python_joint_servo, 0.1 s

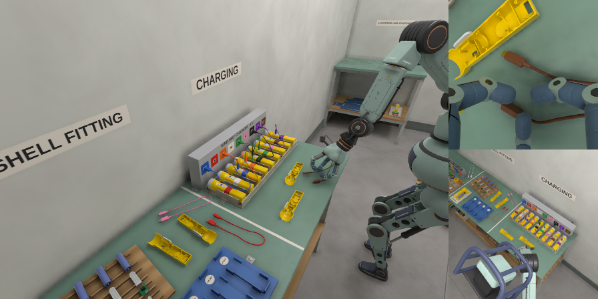R joints -47 39 114 -123 15 -45, 387 403 30, 43 27 -86, -73 -45 -51, 25, tips 0 -17 132, 14 8 133, -23 14 133. Torso joints 268. Base. Camera 207 1292 679, 52 -67 -53, -80 -59 -4
arm.servo_j([-0.821, 0.679, 1.983, -2.155, 0.268, -0.794])
arm.gripper.move(0.025)
arm.move_thumb(0.000, -0.017, 0.132)
arm.move_index(0.014, 0.008, 0.133)
arm.move_middle(-0.023, 0.014, 0.133)
torso.move(0.268)
base.move(0.000, 0.000, 0.000)

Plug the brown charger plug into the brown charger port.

arm.servo_j([-0.862, 0.679, 2.012, -2.251, 0.313, -0.689])
arm.gripper.move(0.017)
arm.move_thumb(0.000, -0.014, 0.130)
arm.move_index(0.010, 0.005, 0.130)
arm.move_middle(-0.019, 0.012, 0.130)
